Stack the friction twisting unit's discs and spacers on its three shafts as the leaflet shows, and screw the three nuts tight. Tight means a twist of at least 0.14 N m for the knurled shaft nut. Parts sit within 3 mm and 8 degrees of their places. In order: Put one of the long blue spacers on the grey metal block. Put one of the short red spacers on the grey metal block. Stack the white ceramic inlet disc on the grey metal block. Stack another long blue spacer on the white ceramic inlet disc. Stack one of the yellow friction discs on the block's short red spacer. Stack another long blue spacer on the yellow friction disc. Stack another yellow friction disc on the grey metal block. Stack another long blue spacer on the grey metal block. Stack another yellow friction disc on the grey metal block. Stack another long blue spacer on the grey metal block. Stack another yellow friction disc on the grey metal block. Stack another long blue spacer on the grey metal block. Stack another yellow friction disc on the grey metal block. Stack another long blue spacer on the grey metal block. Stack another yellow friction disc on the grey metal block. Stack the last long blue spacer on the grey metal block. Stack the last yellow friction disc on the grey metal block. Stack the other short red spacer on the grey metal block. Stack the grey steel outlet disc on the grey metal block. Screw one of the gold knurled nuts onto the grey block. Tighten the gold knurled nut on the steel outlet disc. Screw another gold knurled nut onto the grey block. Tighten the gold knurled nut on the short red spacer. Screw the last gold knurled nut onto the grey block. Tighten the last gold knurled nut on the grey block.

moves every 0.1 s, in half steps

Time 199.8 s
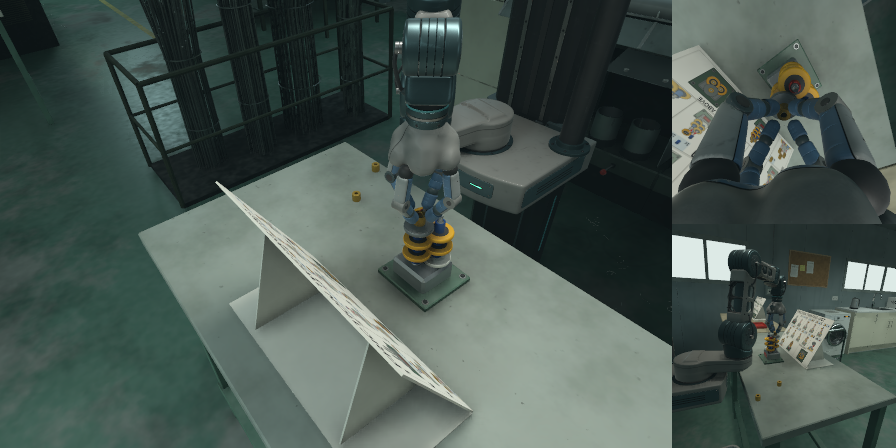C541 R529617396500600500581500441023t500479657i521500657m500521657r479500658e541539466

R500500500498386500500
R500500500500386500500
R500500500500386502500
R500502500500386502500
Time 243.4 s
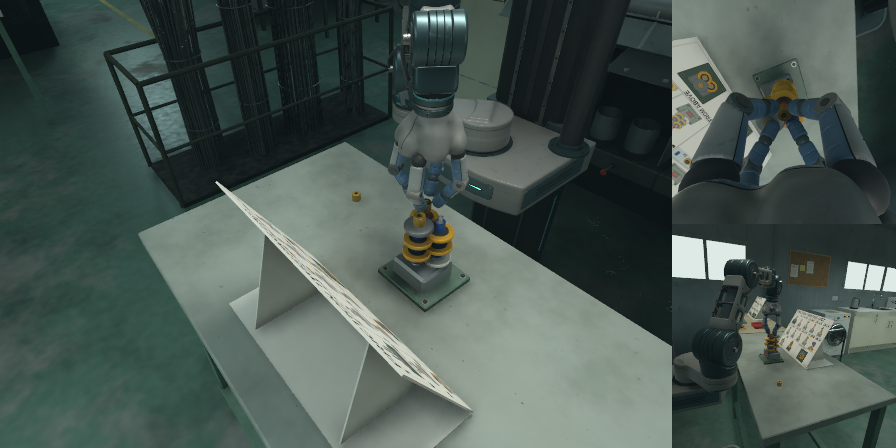C541 R532618405500600500592500462024t500479658i521500657m500522658r478500657e539549477

R502500500500386502500
R500500500500386502500e504502500
R500502500500388500500
R500510500500388500500
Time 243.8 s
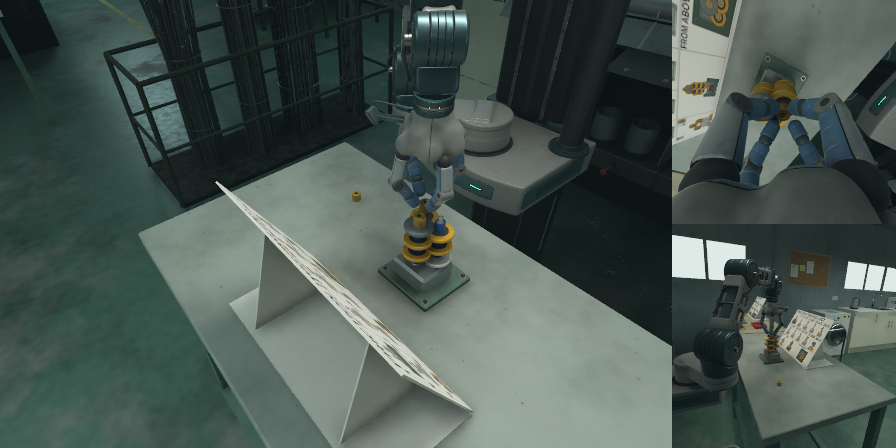C541 R533618405500600500591500542024t500479658i521500657m500522658r478500657e539549477

R500514498500410500500
R500508500500454500500
hold
Rt500499500
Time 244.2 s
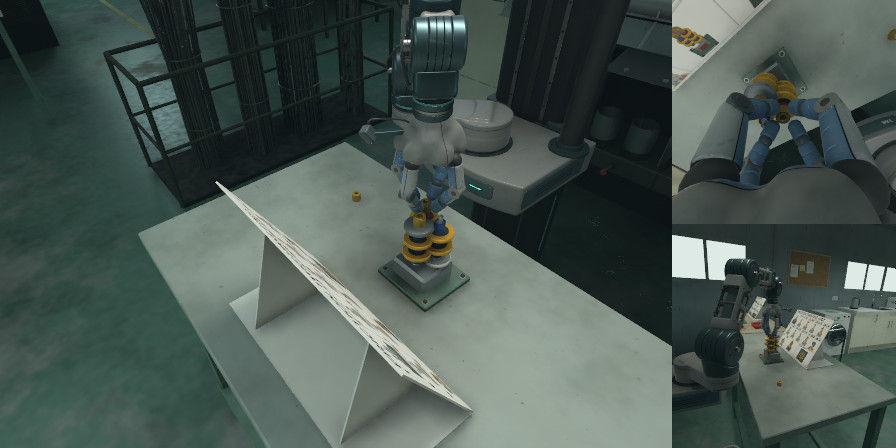C541 R532619405500600500567500575024t500479657i521500657m500522658r478500657e538548476

hold
Rt500504500i495500500m500494499r505500500
hold
Rt500504500i495500500m500494500r505500500
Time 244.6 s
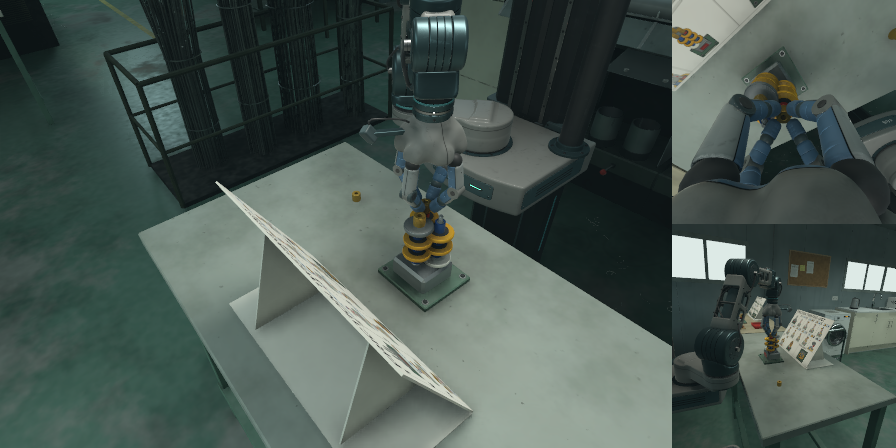C541 R532619405500600500567500574017t500482658i518500658m500518658r481500658e538548477

Rt500501500i499500500m500499500r501500500
Rt500503498i495500497m500495497r505500497
Rt500504497i493500496m500494496r507500496
R500502500500506500500t500504498
R500500500500546500500i494500497
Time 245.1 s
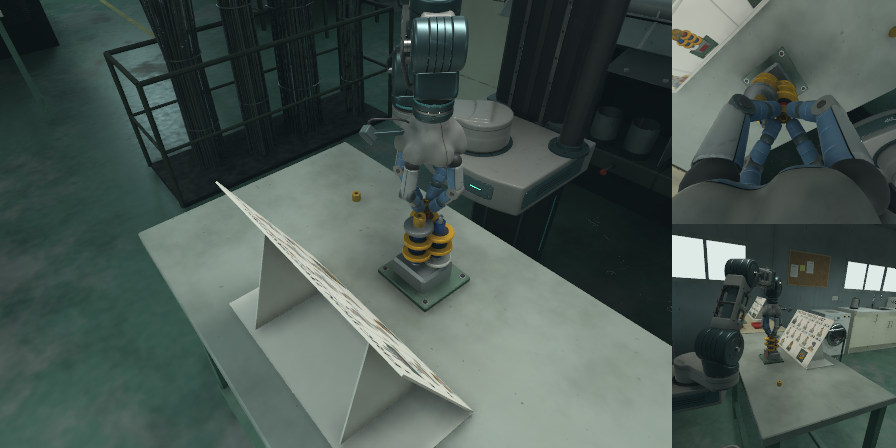C541 R532620405500600500571500571016t500482657i517500657m500517657r482500657e538548476

R500500500500588500500
R500500500500610500500e502504502
R500500500500614500500
R500500500500614500500
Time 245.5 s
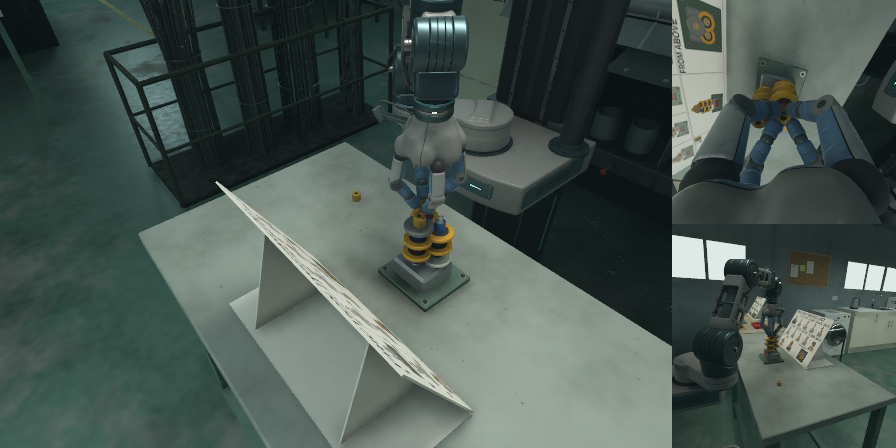C541 R533620405500600500599500511016t500482657i517500657m500517657r482500657e539549477

R500500500500614500500e502506502
R500500500500614500500
R498500500500614500500
R498500500500614498500
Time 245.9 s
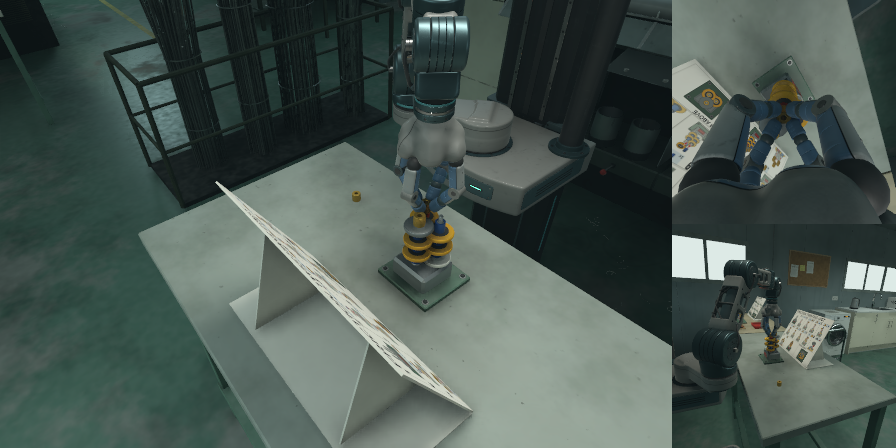C541 R533620405500600500568500427016t500482657i517500657m500517657r482500657e539550477

R498500502500614498500e500508500
R498500502500614500500
R498500502500614500500
R498500500500614498500
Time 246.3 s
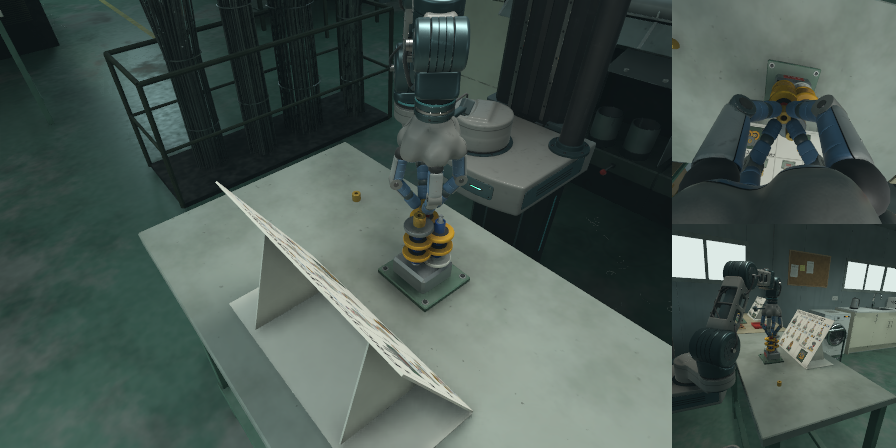C541 R533620405500600500493500400016t500483657i517500657m500518657r482500657e540550477

R498500502500614498500
R498500502500614500500e504508500
R498500502500616500500
R498500502500616500500
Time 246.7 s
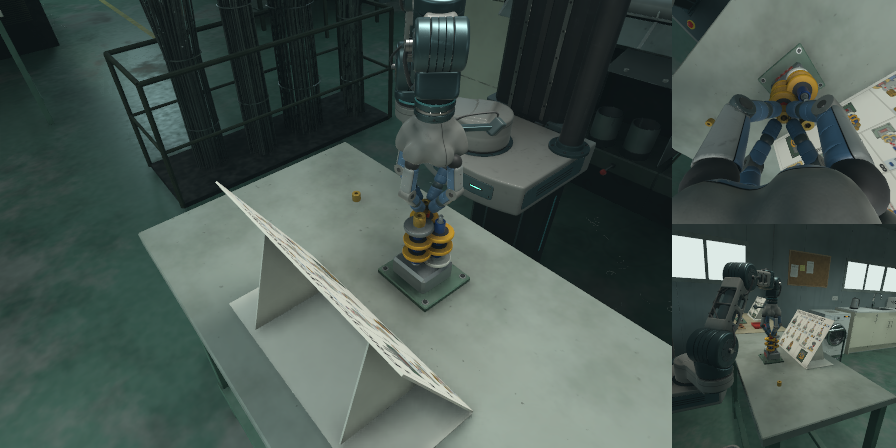C541 R533620405500600500421499438016t500483657i517500657m500518657r482500657e540552477

R498500502500614498500
R498500502500614498500
R498500502500614500500e502506498
R498500502500614500500
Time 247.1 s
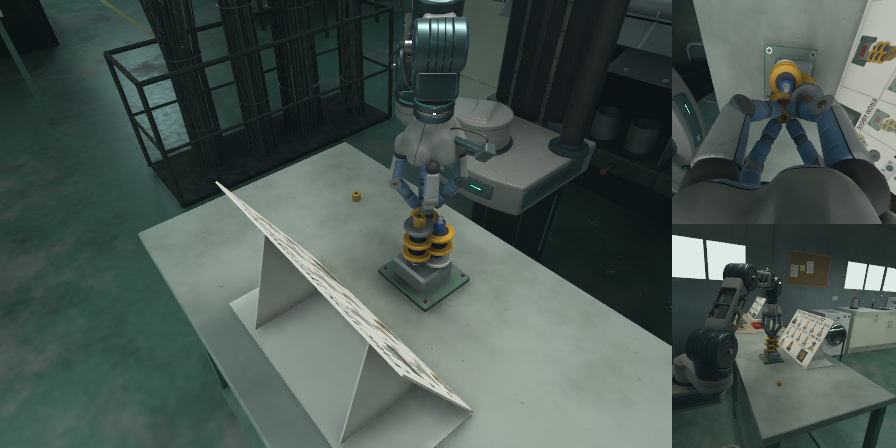C541 R533620405500600500401500516016t500482657i517500657m500518657r482500657e540552477

R500500502500614500500r505500498
R498500502500614500500
R498500502500616500500e504508502
R500500502500616498500
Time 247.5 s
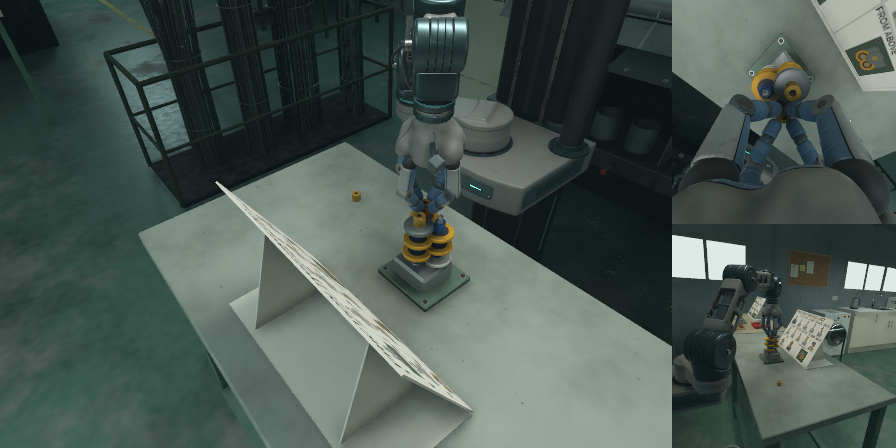C541 R532620405500600500445500584016t500482657i517500657m500517657r482500657e541553477

R500500502500610498500
R500500502500582500500
R500500502500554500500e506512499
R498500502500540500500e518546496
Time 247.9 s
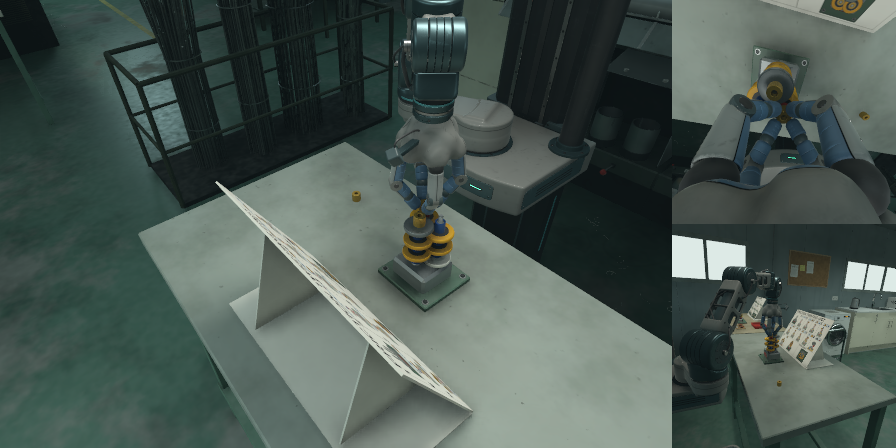C541 R532620405500600500497500600016t500482657i517500657m500517657r482500657e541555477

R498500502500538500500e523556493
R500500502500538500500
R500500502500536500500
R500500502500522500500
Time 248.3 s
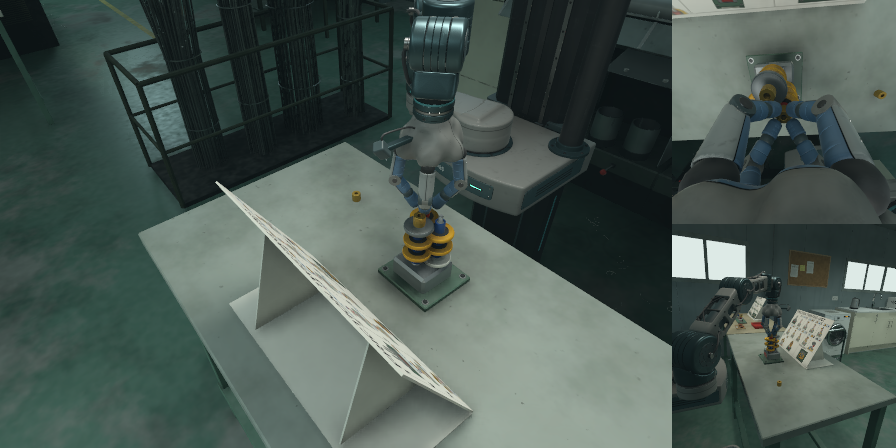C541 R533620405500600500523500597016t500483657i517500657m500517657r482500657e545564475

hold
hold
R498498502t500502499i495500498m500496499r504500498
R498494502500494500500t500501500i498500500m500499500r501500500
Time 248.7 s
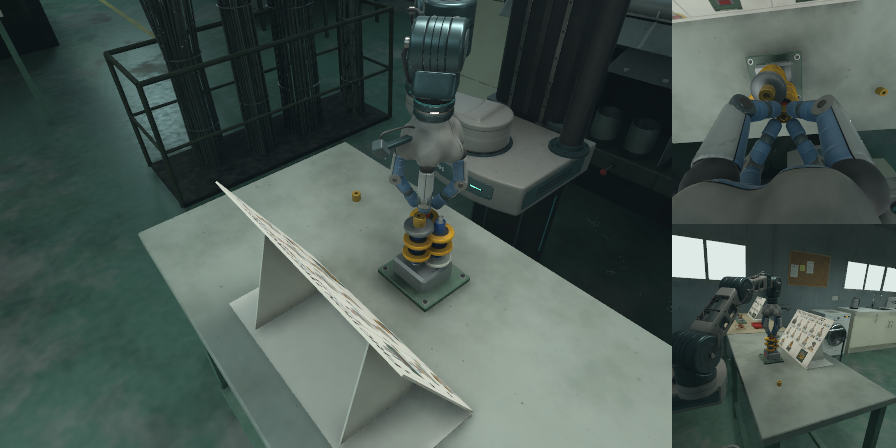C541 R533620405500600500523500597016t500483657i517500657m500517657r482500657e545563475

R498490502500452500500t500499500i501500500m500501500r499500500e500488498
R500486500500408500500t500497500i503500500m500503500r498500500
R500492500502384500500m500502500
R500496500500380500500i503500500m500502500r498500500e473464509
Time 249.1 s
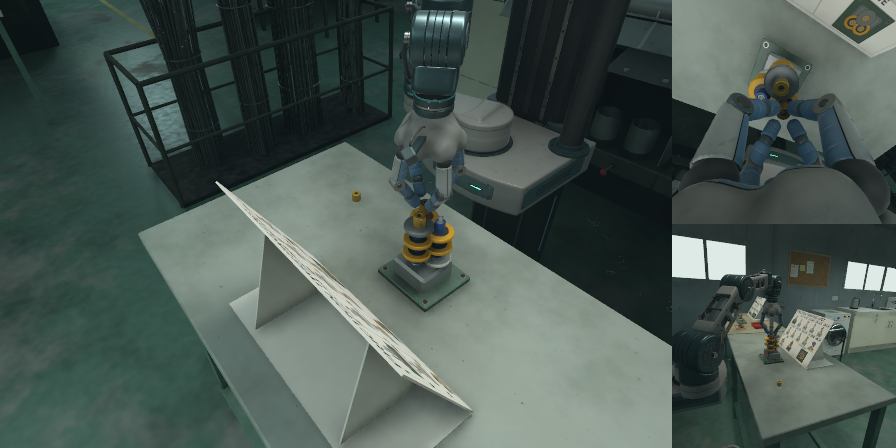C541 R532618405500600500459500591021t500480657i520500658m500520657r480500657e544561475

R500498500500380500500t500499500e473446509
R502498500500380500500m500502500e483454506
R502502500500380500500i501500500
R500498500500380500500
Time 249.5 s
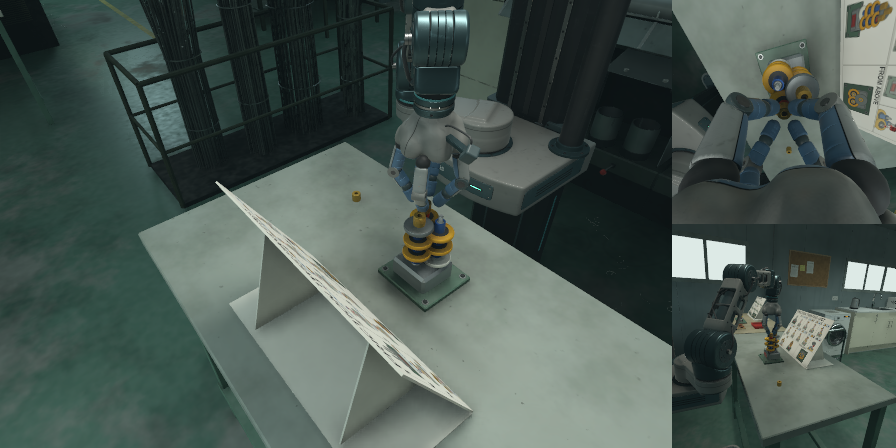C541 R533618405500600500404500527023t500479657i521500657m500521657r479500657e540553477

R498498500500380500500
R500500500500380500500
R500500500500380500500
R500500500500380500500
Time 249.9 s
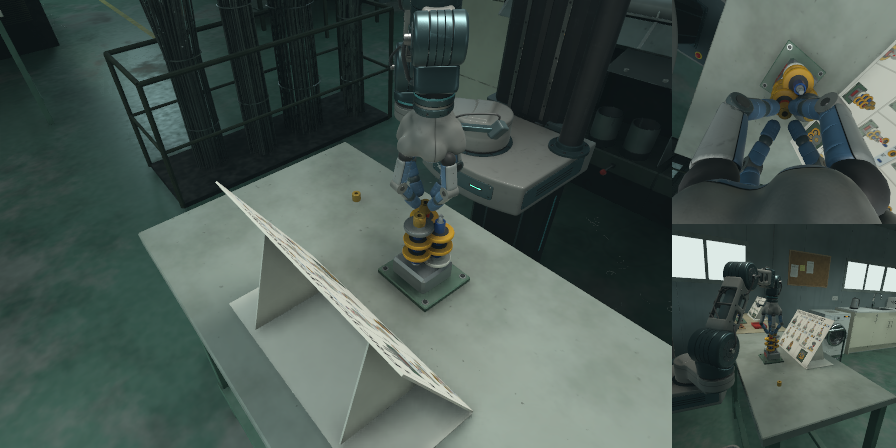C541 R533618405500600500412500453023t500479657i521500657m500522657r479500657e539551477

R500500498500380500500e500502498
R500500500500380502500
R500500502500380502500
R500500500500380500500
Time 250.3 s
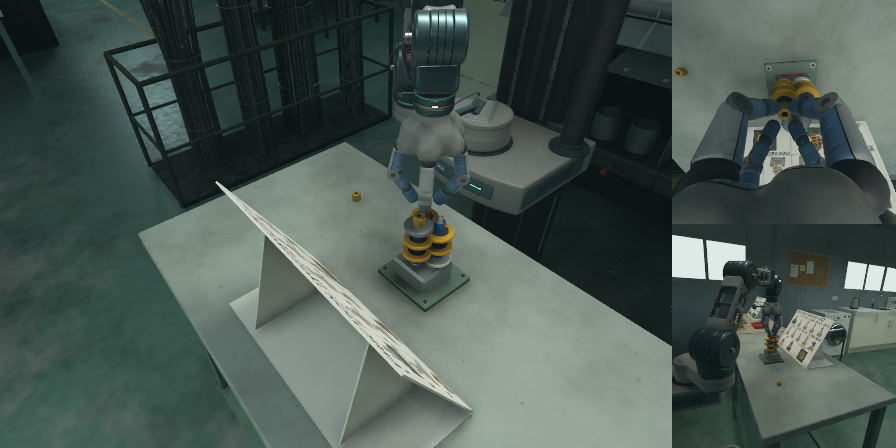C541 R533617405500600500479500402023t500479657i521500657m500522657r479500657e539550477

R500500500502380500500
R500500500500380500500e498500498
R502500500500380500500
R500500500500380502500
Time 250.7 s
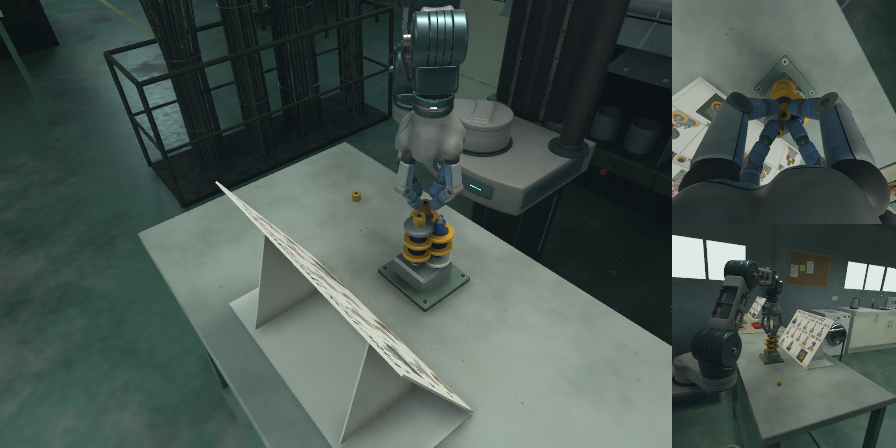C541 R533618405500600500570500428023t500479657i521500657m500522657r479500657e539550477

R500498500500380502500
R500500500500380500500
R500500500500380500500e500500500
R500502500500380500500
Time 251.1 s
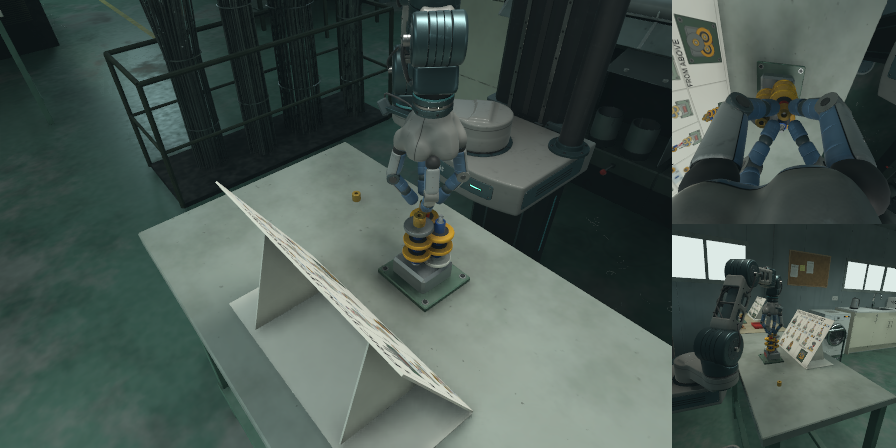C541 R532618405500600500600500507023t500479657i521500657m500522657r479500657e538549477

R502508500500380500500
R500516500498388500500
R498514500498428500500
R500504502500472502500
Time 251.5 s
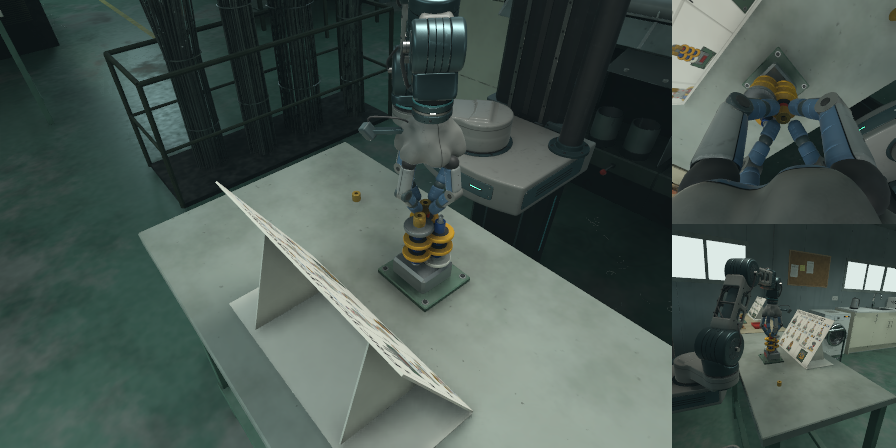C541 R532620405500600500575500566023t500479657i521500657m500522657r479500657e538548477

hold
R502500500500500500500
R500500500
hold
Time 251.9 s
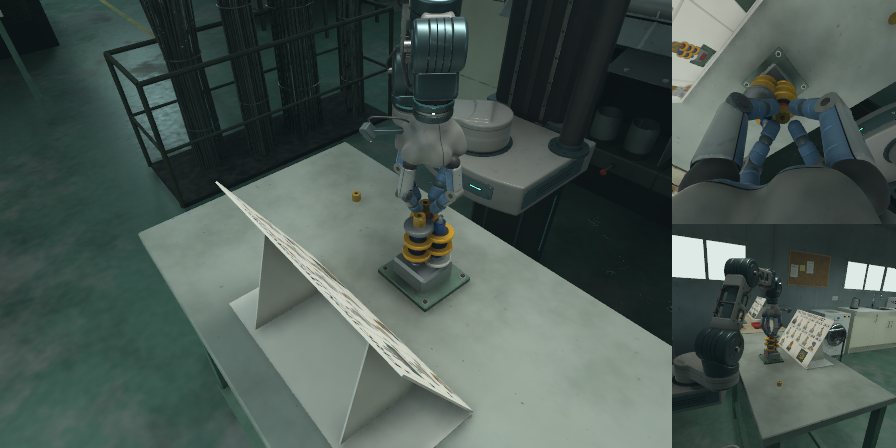C541 R532620405500600500575500566023t500479657i521500657m500522657r479500657e538548477

hold
Rt500504500i495500500m500496500r505500500
hold
Rt500504500i495500500m500496500r505500500
Rt500499500i495500500m500496500r499500499
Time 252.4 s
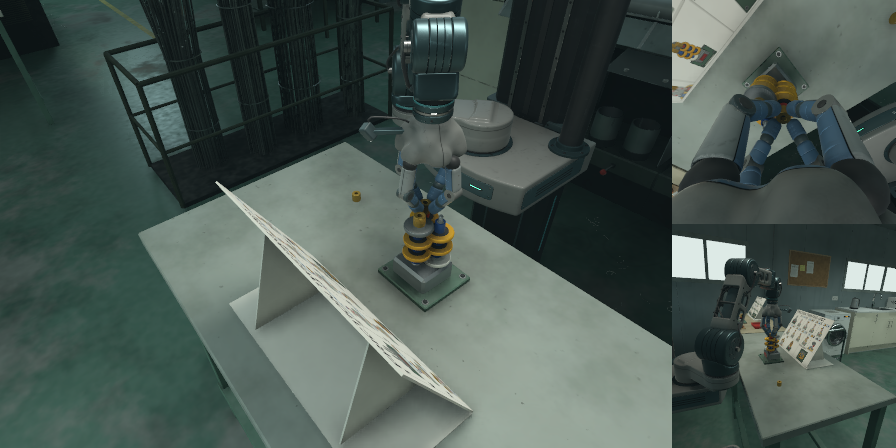C541 R532620405500600500575500566018t500482658i518500658m500519657r481500658e538548477

Rt500504498i494500497m500495498r507500497
Rt500512494i482500490m500483491r520500490
Rt500516492i478500486m500478487r526500486
hold
R500498500500526500500
R500498500500570500500e502506500
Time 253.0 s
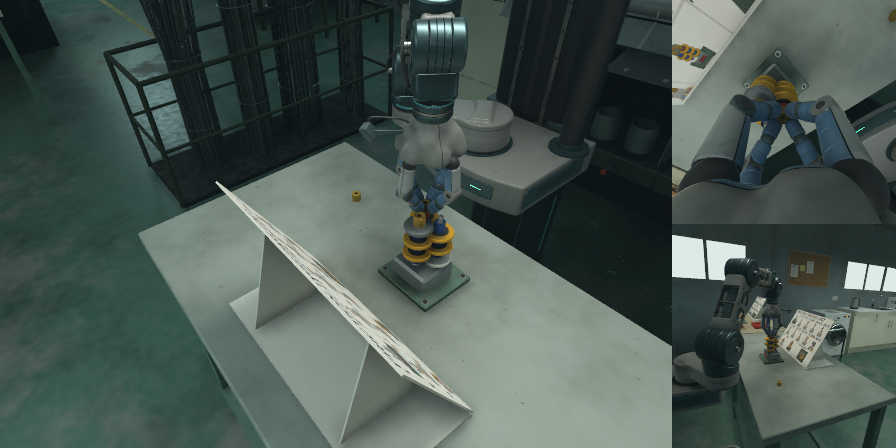C541 R532620405500600500579500561014t500483657i515500657m500516657r482500657e538548477

R500498500500602500500t500515492i477500486m500478487r525500485
R500498500500612500500t500517490i474500483m500475484r528500482
R500498500500614500500t500519489i472500481m500472482r531500480
R500498500500614500500t500520489i470500480m500471481r532500479e502504498
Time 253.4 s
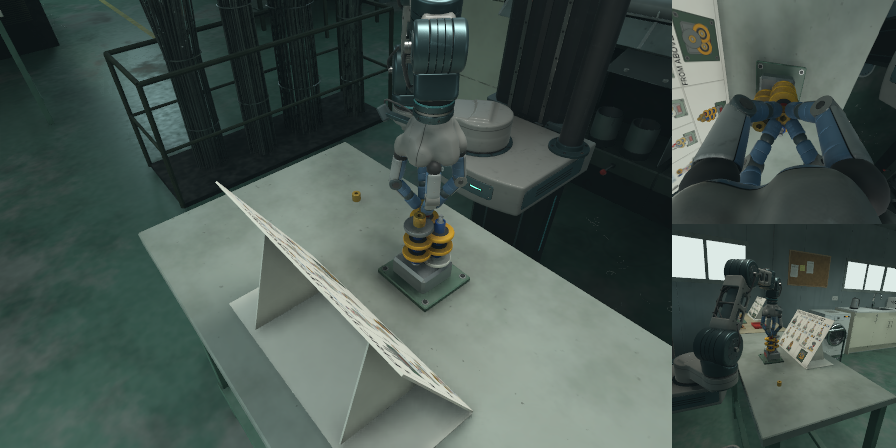C541 R533620405500600500600500499013t500484656i515500657m500516657r483500657e539549477

R498498500500614500500
R496498500500616500500t500520488i471500480
R496498500502618498500e498508498
R498498500500616498500
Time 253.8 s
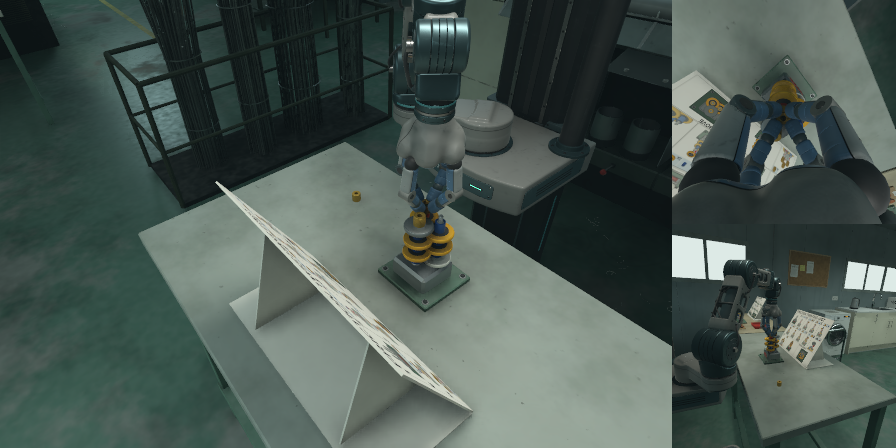C541 R533620405500600500559500419013t500484656i515500657m500516657r483500657e539550477

R498498500500614500500
R498498502500614500500
R496498502500616498500e500508500
R496498502500616498500
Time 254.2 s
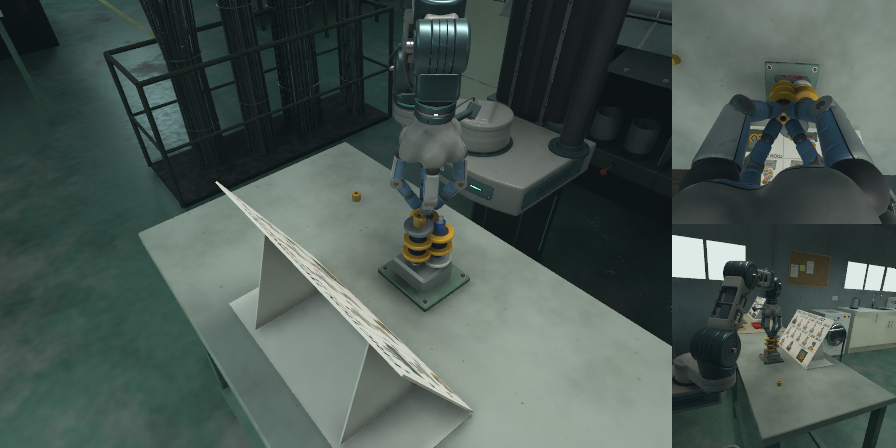C541 R533620405500600500480500402013t500484656i515500657m500516657r483500657e540551477

R498498502500614498500
R496498502500616498500
R498498504502616498500e500510500
R498498504502616500500
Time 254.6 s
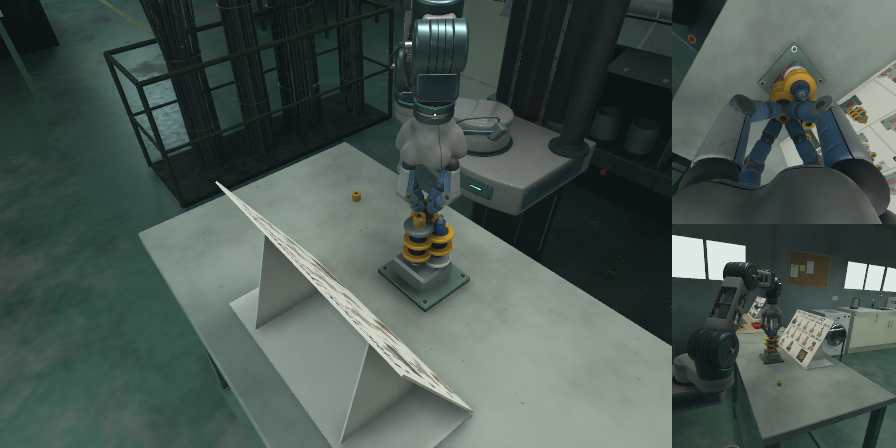C541 R533620405500600500414500448013t500484656i515500657m500516657r483500657e540552477

R498498504500616500500
R498498504500616500500
R498498504500616498500
R500498502500618498500e500510502
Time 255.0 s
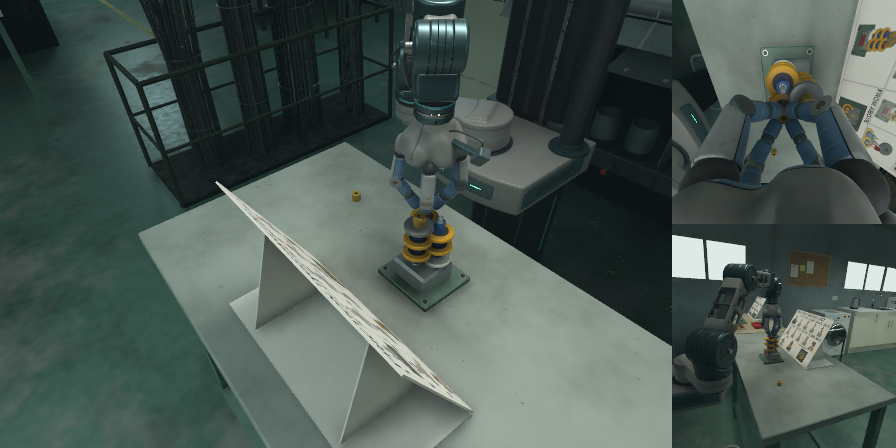C541 R533620405500600500404500527013t500485656i515500657m500517657r483500657e540552477

R496498504500620500500t500517490i470499480m499469479r532499479
R495500507502620500500t500514492i471499480m499467478r532499478
R497500506502618498500t500513493m499465476
R499502506502618498500t500513493m500468479r532500479
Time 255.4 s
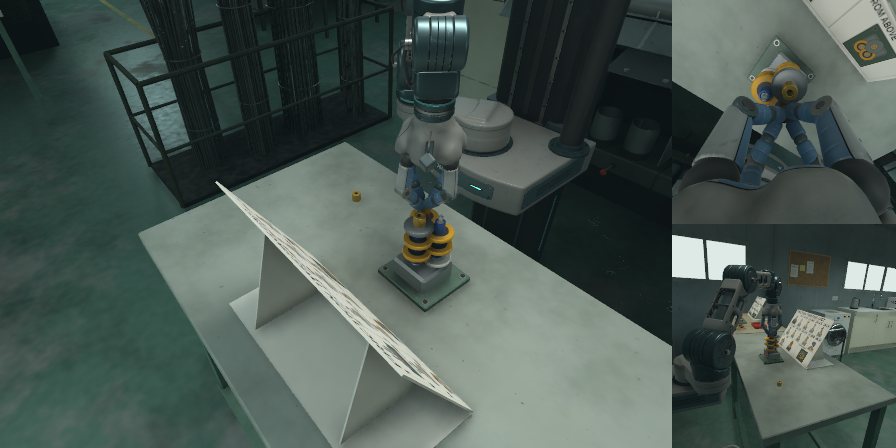C541 R533619404500600500447500585007t500491652i514500656m500517657r483500657e540553477

R498508502502592500500t500511493i478500485m500478485r525500483e504512502
R498510502502548500500e504510502
Rt500513492i476500483m500477484r524500483
hold
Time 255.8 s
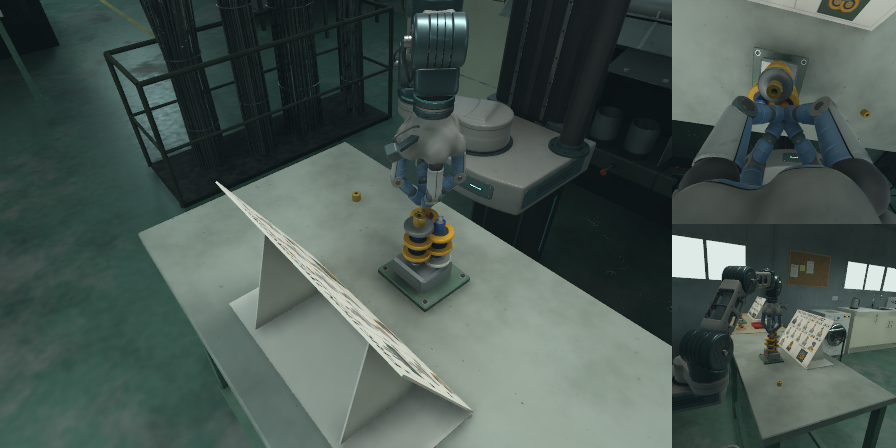C541 R533618405500600499496501600002t500489653i510500654m500511654r489500654e541554477

hold
R500504502t500511494i479500486m500480487r522500486
R500498502502494500500t500503498i491500494m500491495r510500494
R500494502502456500500t500493503i505500502m500505502r495500502
R500494502500414500500t500489504i511500503m500511504r489500503
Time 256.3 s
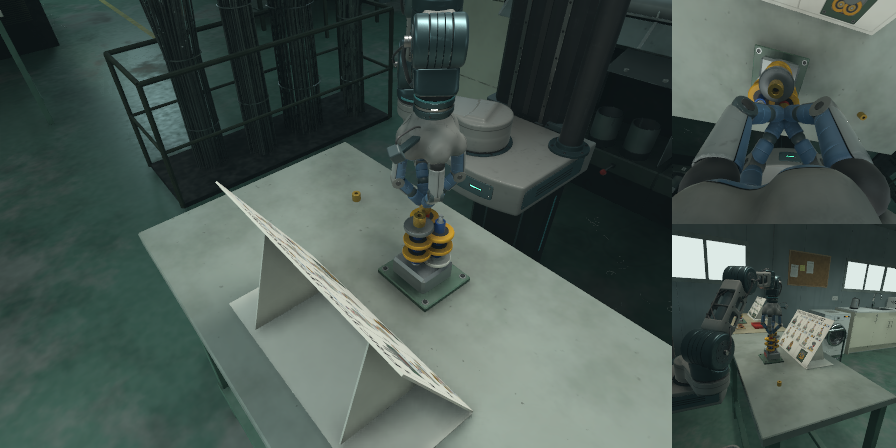C541 R533618405500600500484500599003t500489654i512500654m500511654r488500655e540554477

R500496502500394500500i510500503
R500500500500390500500
R500500498500390500500
R500500500500390500500m500501500
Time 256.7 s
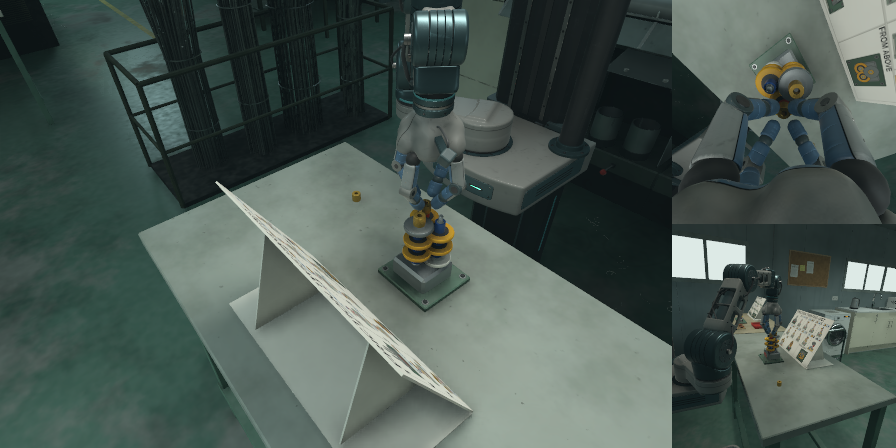C541 R533618405500600500419500559023t500479657i521500657m500521658r479500657e540553477

R500500500500390500500
R500500500500390500500
R500500500500392500500
R500502500500392500500
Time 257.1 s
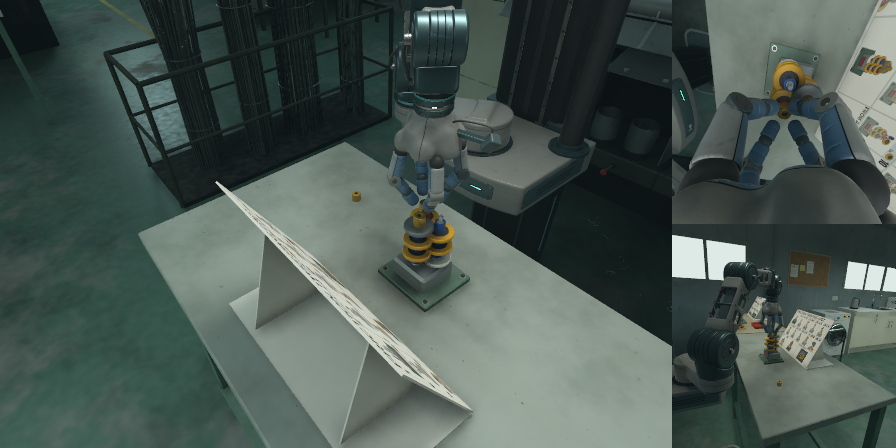C541 R533618405500600500401500483024t500479657i521500657m500521657r478500657e539551477

R500510500500390500500
R500518500500396500500
R500516500500434500500
hold
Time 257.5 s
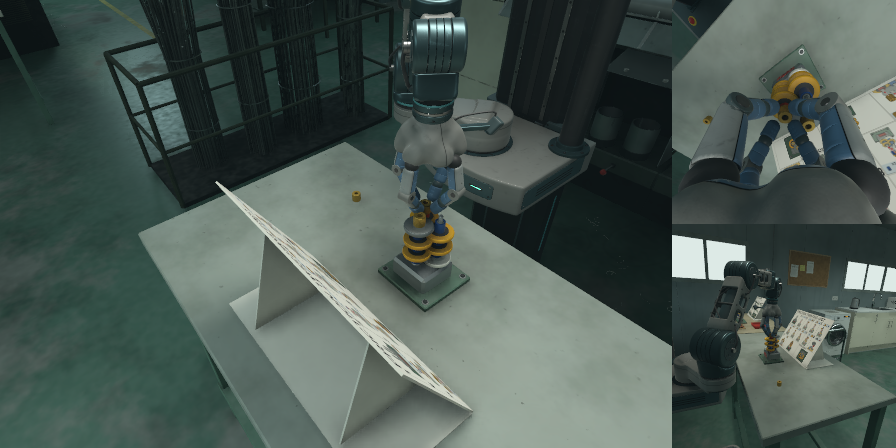C541 R532620405500600500433500425022t500479657i521500657m500520657r478500657e539550477

hold
R502502498500500500500m500502501
hold
hold
Rt500505500i495500500m500497501r505500500
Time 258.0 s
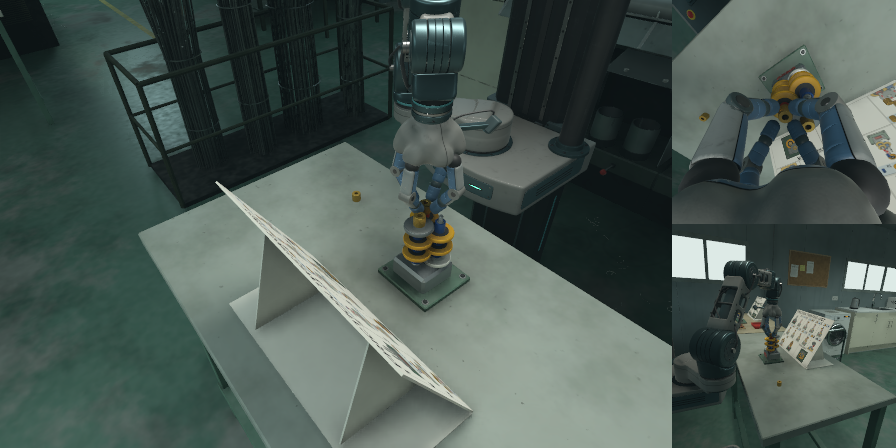C541 R532620405500600500435500424022t500479657i522500657m500520657r478500657e539550477

hold
Rt500505500i499500500m500496501r505500500
Rt500500499i501500500m500502500r505500500
Rr505500500
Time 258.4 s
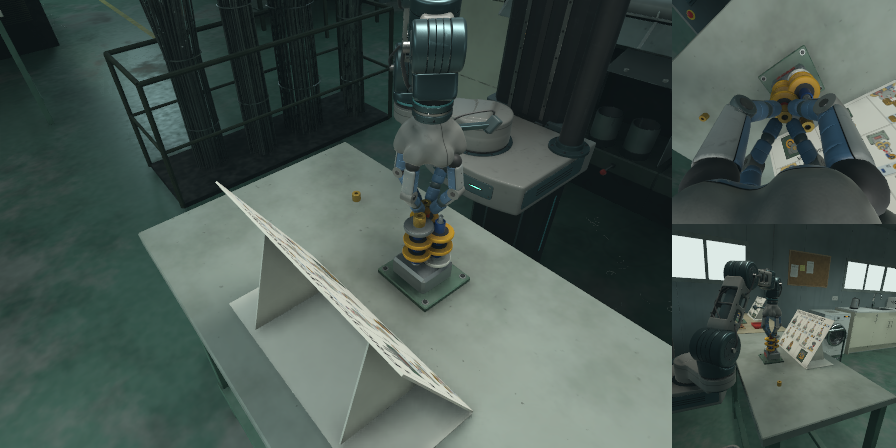C541 R532620405500600500435500424017t500482657i521500658m500518658r483500658e539550477

Rt500509496i486500494m500488494r511500494
Rt500517492i474500486m500476487r522500486
Rt500522488i467500479m500467479r531500478
R502500500500524500500t500519489i471500482m500471482r528500481
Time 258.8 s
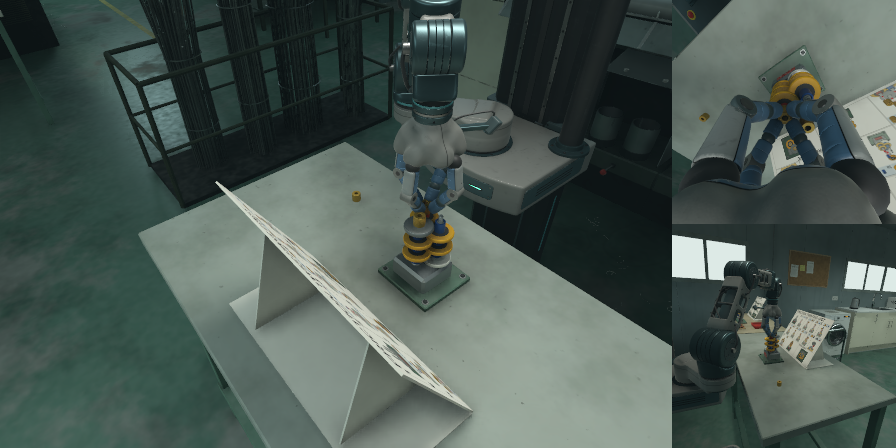C541 R532621405500600500433500425013t500484656i518500657m500517657r485500657e539550477

R502500500500568500500t500520488i469500479m500468479r530500479
R500500500500602500500
R500500498500614500500i469500480e502506500
R500500498500592500500r529500480
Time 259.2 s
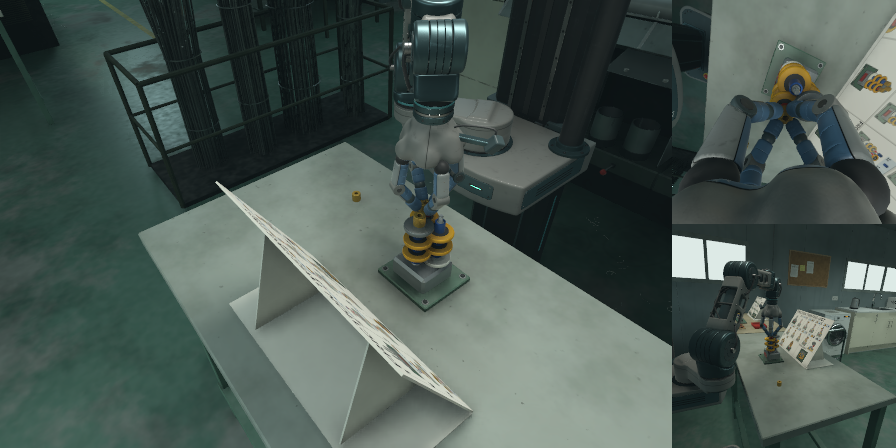C541 R533621405500600500401500484013t500485656i518500657m500517657r486500657e539550477

R498500498500548500500
R498500498
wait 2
R498498498t500510495i483500491m500482491r515500491
R498496498t500499500i501500500m500499500r501500500
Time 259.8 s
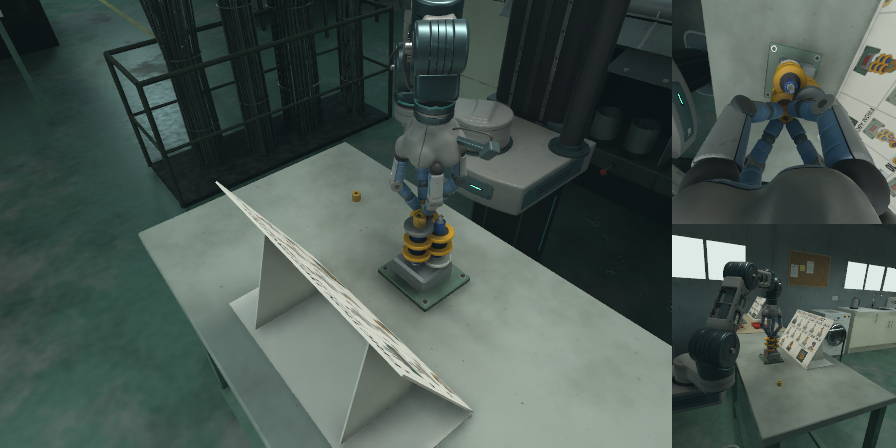C541 R533621405500600500400500495013t500485656i518500657m500517657r485500657e539551477

R498494498t500498500i502500500m500502500r498500500
R498492498t500496500i504500500m500504500r496500500
R498488500t500491500i509500499m500510499r489500499
R496482502t500489500r487500499
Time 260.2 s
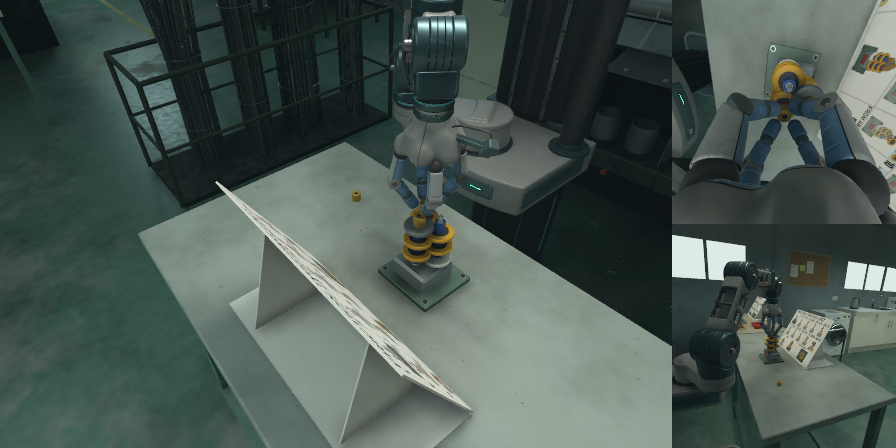C541 R532619405500600500400500496024t500479656i523500657m500522657r480500657e539551477

R487472514500496500500t500492501i506500500m500506500r491500500
R475468525500490500500t500497501r497500501
R460482539500468500500
R455502549500446500500
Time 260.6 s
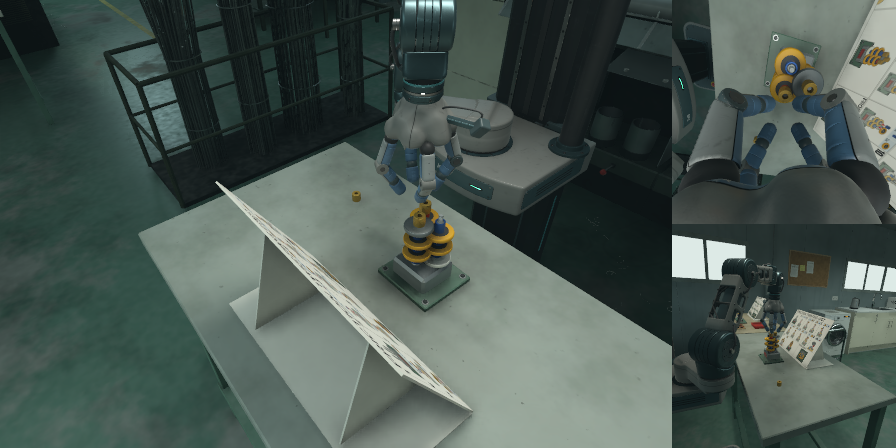C541 R529614408500600500400500490037t500471657i528500657m500528657r471500657e538548481

R456516553500436500500
R460522555500434500500
R462526555502434502500
R464530556502434502500e506498538
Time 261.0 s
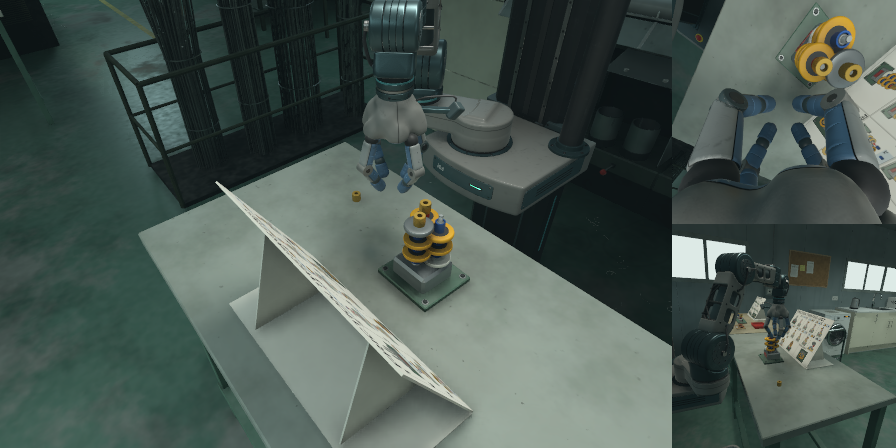C541 R519618421500600500419500442037t500472658i529500657m500528657r472500658e538546491

R466532556500434500500e506500538
R468532556500434500500
R472532556500434500500
R474534555500434500500
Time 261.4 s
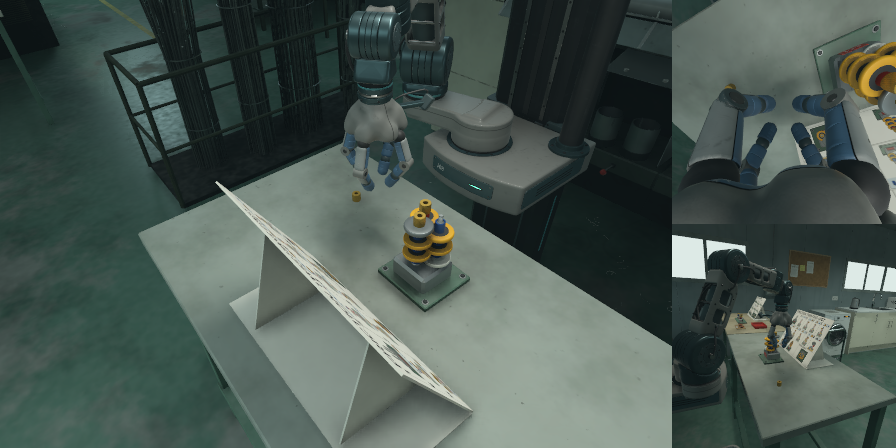C541 R512625433500600500455500411037t500472658i529500657m500528657r472500658e539545498

R474536557500434502500
R477538559500434502500
R480538557502434500500
R482538556502434500500
